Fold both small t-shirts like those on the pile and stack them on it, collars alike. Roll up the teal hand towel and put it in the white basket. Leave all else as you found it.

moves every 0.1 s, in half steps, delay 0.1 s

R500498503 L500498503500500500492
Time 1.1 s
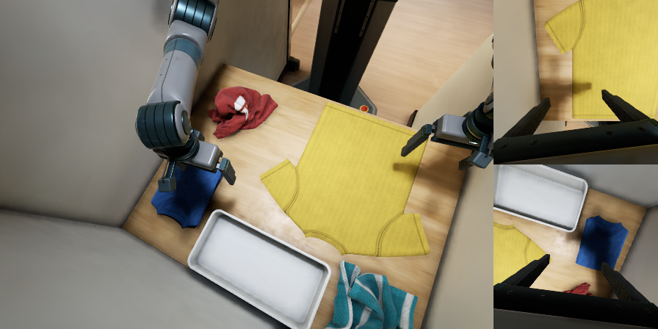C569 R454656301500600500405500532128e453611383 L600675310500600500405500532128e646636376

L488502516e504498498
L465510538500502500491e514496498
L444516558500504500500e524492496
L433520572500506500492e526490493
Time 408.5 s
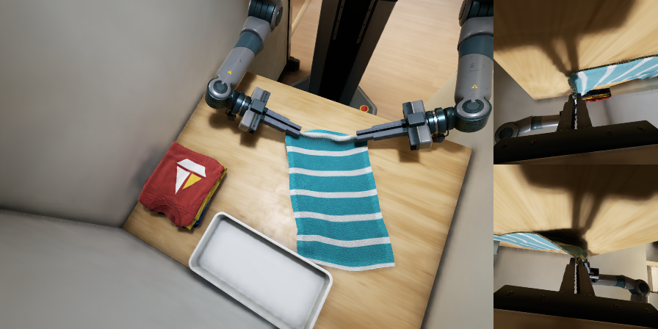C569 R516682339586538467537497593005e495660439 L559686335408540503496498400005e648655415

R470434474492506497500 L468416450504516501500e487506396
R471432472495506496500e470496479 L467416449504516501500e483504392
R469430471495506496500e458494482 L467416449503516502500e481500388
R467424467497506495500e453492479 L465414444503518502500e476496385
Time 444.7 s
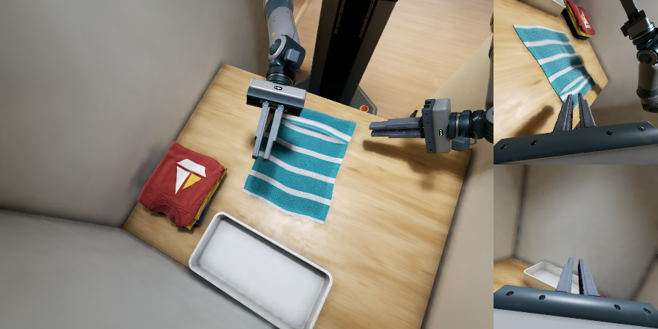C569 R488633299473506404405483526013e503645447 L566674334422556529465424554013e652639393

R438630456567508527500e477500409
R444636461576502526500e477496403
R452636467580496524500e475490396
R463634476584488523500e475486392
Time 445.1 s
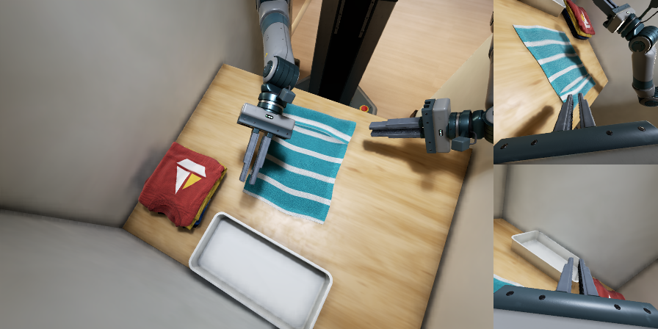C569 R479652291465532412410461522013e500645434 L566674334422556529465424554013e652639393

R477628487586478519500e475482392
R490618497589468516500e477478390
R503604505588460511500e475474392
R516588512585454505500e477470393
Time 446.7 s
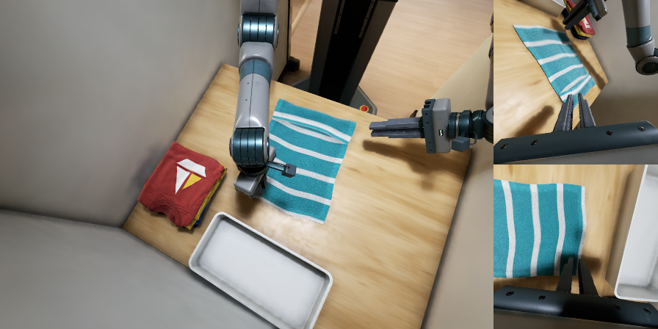C569 R486687297501600492453493412013e490631387 L566674334422556529465424554013e652639393

hold
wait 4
R497496500
hold
hold
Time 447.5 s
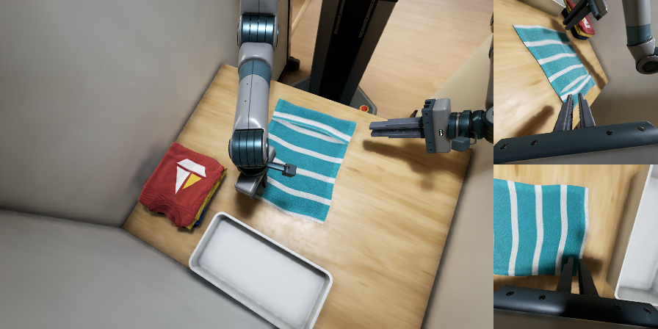C569 R486686297502600493454495411013e490630386 L566674334422556529465424554013e652639393

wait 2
L496496502499500502500
L487490497497500508500
L472480493492500514500e494502495
L454466487487500523500e491502493
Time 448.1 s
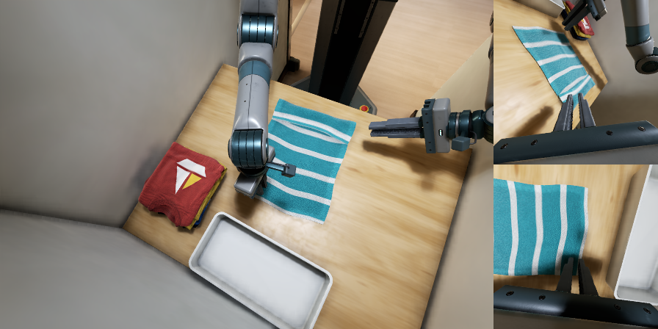C569 R486686297502600493454495411013e490630386 L565673334421555528467424555013e652639393

L436452481480500532500e488502493
L423436472474498540500e482504494
L410420465467496548500e478506493
L404402458464492556500e475508493
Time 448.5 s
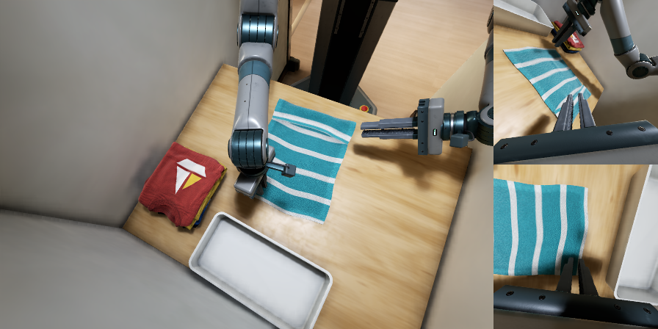C569 R486686297502600493454495411013e490630386 L556666331413544523479425563013e650640392

L400386450460486560500e471508492
L402374441458478564500e469508494
L406364432457472565500e467508494
L418358420457464565500e462508493
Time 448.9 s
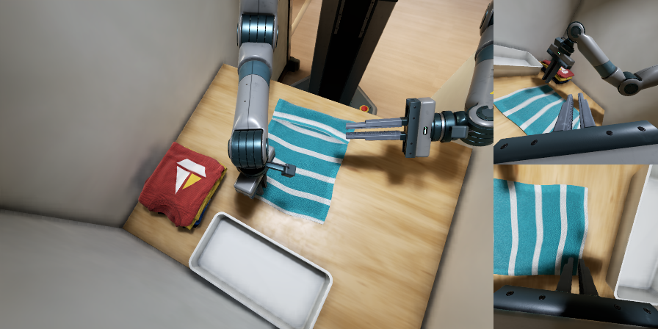C569 R486686297502600493454495411013e490630386 L540650323402519510496436577013e647641391

L431358410459456562500e459508491
L445366401463448557500e458508492
L459380394469440549500e457508494
L472398389475436541500e455508493
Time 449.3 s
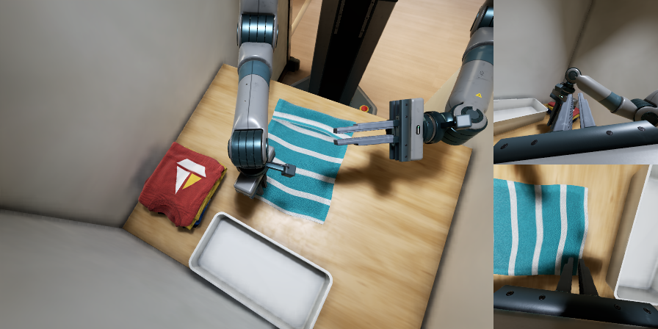C569 R486686297502600493454495411013e490630386 L529629309402486488496453588013e641642390

L483420385484432530500e452508493
L490446386491432521500e453508491
R500498503 L494476391500434510500e452508493
L494504401507438498500e453506491
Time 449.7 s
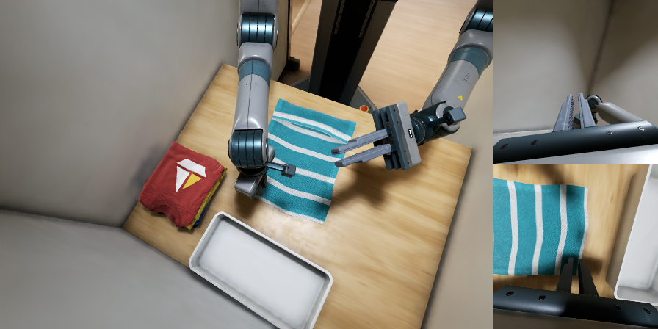C569 R486686297502600493454495411013e490630386 L527617294413469462476459588013e635643388

L492530413514444488500e455504493
L484550429519450482500e458502492
L480566444523460474500e459502491
L472580461526468470500e462502490
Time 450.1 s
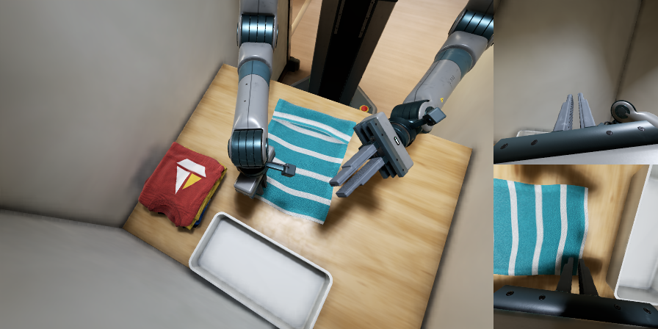C569 R486686297502600493454495411013e490630386 L525620278429474434448456573013e629644387

L464592477528476464500e462502490
L465588493527484465500e469500491
L466580504523490467500e472500491
L467572513522496469500e477500490
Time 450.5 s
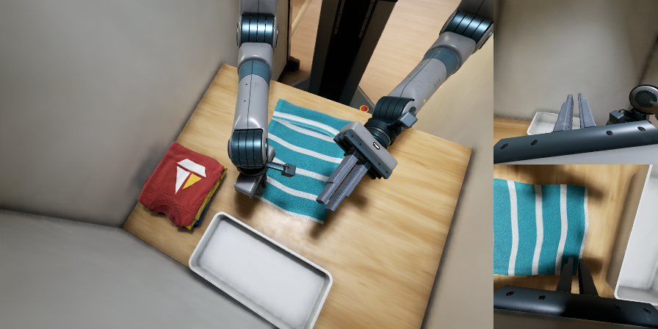C569 R486686297502600493454495411013e490630386 L521631274436493424433457560013e623644387

L469562517518500474500e480500490
L474550517514502478500e485498490
L479538517512502484500e489498491
L487524513509502489500e493498492
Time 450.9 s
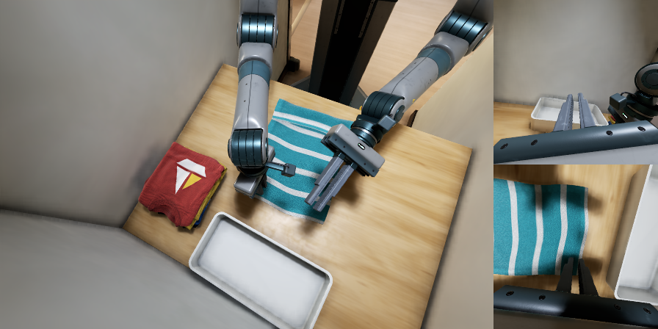C569 R486686297502600493454495411013e490630386 L516643276437512423426462555013e620644386

Le495500493
hold
hold
hold
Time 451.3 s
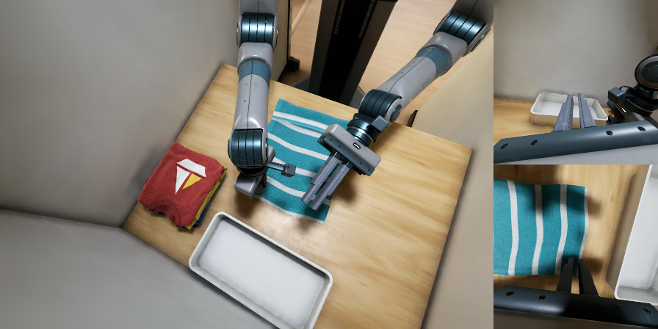C569 R486686297502600493454495411013e490630386 L515645277437516424425463554013e619644386

hold
L502500501
L501502498500500497500
L502510494499500492500
L503518487498500483500e492496484
L503530480498500476500e486496479
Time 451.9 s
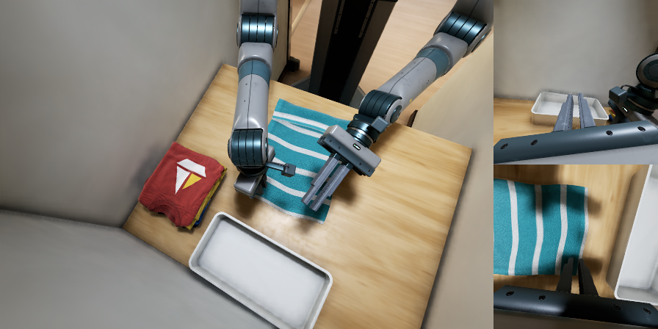C569 R486686297502600493454495411013e490630386 L515646276438517424424464554013e619644385

L505540474500500467500e481496475
L506550469501502460500e477494467
L509560466500504452500e477492462
L512568466500508444500e473490456
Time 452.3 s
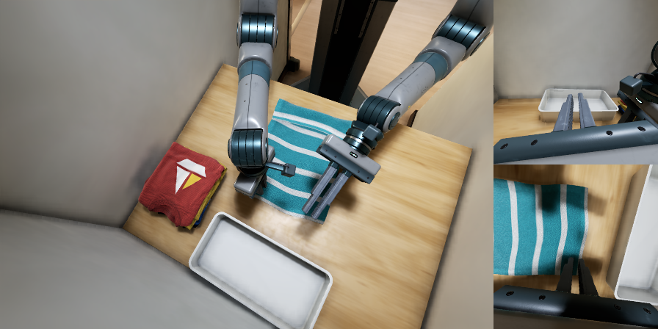C569 R486686297502600493454495411013e490630386 L515651273441526424420476554013e617643382

L513574467501512440500e470488451
L515578468505516435500e468486447
L515580474506522431500e465484444
L516580480508528428500e463480440
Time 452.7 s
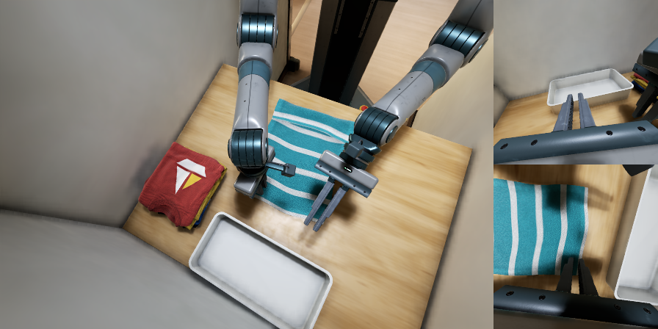C569 R486686297502600493454495411013e490630386 L517664266448546428420503559013e613642376

L517576488511534427500e461478439
L519572495514540427500e460476438
L521568506517546430500e460474438
L520560513517554432500e460472438
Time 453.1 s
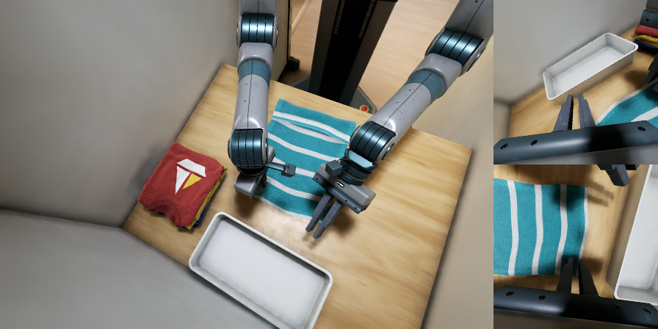C569 R486686297502600493454495411013e490630386 L520676264458567439437527573013e608639367

L520550520519558436500e460468438
L519540528523562442500e460466438
L517532534523564447500e460466441
L517522536526564454500e463466443
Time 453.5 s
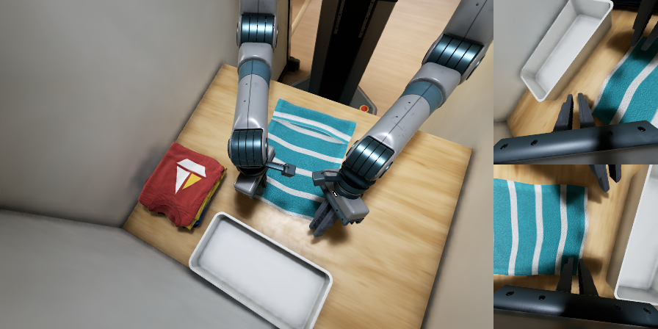C569 R486686297502600493454495411013e490630386 L522684267468585458473534590013e602635358

L516514541525564461500e465466447
L515504540523562467500e467466451
L514498541524558473500e470468457
L513494538523554477500e472470461
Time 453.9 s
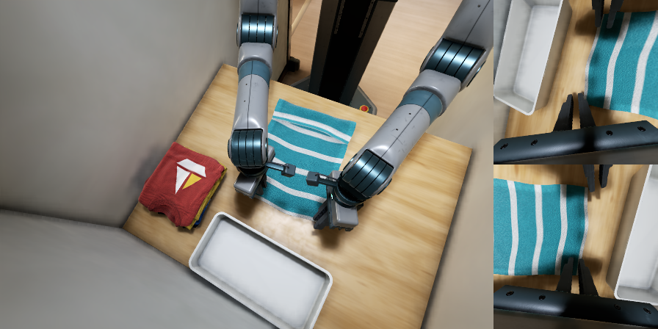C569 R486686297502600493454495411013e490630386 L525687272477595479511524596013e597630351

L511490534521548483500e474474465
L509490530518542486500e478476470
L509488525515534491500e481480475
L507490521511526493500
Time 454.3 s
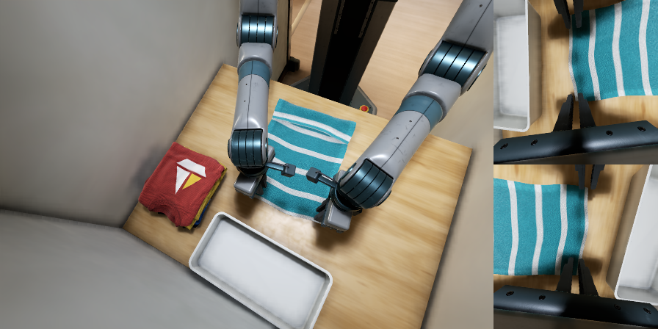C569 R486686297502600493454495411013e490630386 L526686277482598495537512592013e594627346

L505490514
L503494510504508498500
hold
hold
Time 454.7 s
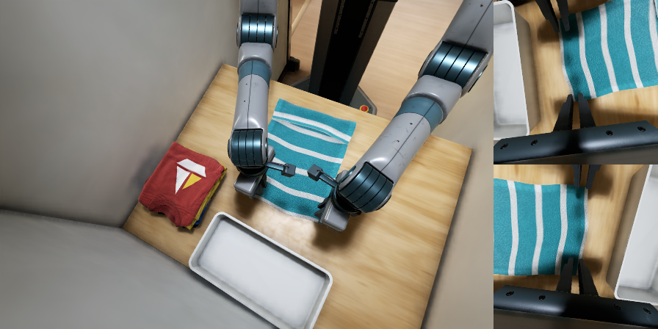C569 R486686297502600493454495411013e490630386 L527685279484599500545507589013e593625344

hold
R497502500500500500503 L497504500500500497503
R493508499501500498510 L493510499501500496509
R487516497503500500500 L485518496501500493500
R481524495506500499506 L479526494501500488507
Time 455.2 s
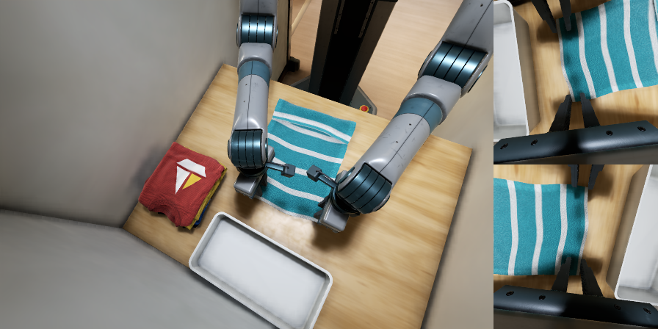C569 R486687297502600493454495411023e490630386 L526686279485599500546506589022e592625344

R479532494507500498500 L475534493503500487500
R477536494508500499503 L474540495504500485503
R481536495507500498500 L478540496504500488500
R485532496507500498500 L484538498503500490500
